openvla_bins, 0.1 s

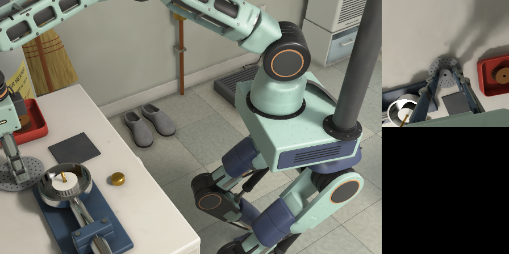R -364 80 891, 0 75 66, -52 -56 64, 45. Base. Camera 678, 0 -75 -66

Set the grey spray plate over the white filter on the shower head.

128 128 128 128 128 128 9 128 128 128
